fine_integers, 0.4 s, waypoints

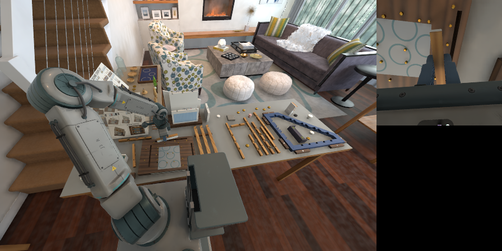R 6 -404 95, 1 1 -100, 19 -98 -1, 15. Base. Head -97 49. Camera -86 72 738, -8 -66 -75, -99 12 0
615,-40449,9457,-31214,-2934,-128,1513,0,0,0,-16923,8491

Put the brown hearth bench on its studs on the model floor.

-1674,-40565,7848,-31343,-22,-31,27,32,0,-1,-16912,8492
